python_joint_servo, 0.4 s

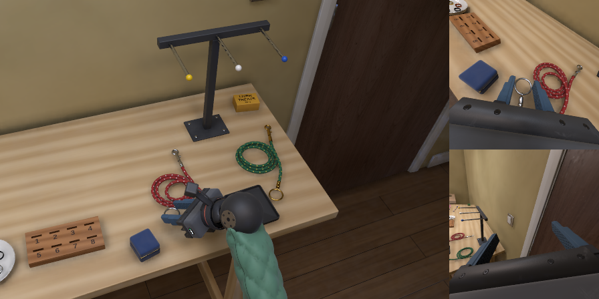R joints 64 16 -21 109 -125 68 -18, 830 -19 1373, 65 76 -7, 70 -56 43, 110. L joints -4 42 32 120 -157 82 27, 620 754 913, 64 46 -61, 59 -81 0, 37. Torso joints 597. Camera 14 980 1838, 59 -33 -73, -39 -91 9
right.servo_j([1.124, 0.283, -0.362, 1.905, -2.179, 1.189, -0.308])
right.gripper.move(0.110)
left.servo_j([-0.077, 0.731, 0.560, 2.087, -2.740, 1.427, 0.476])
left.gripper.move(0.037)
torso.move(0.597)

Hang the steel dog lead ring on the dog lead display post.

left.servo_j([-0.097, 0.766, 0.649, 2.111, -2.465, 1.302, 0.280])
left.gripper.move(0.001)
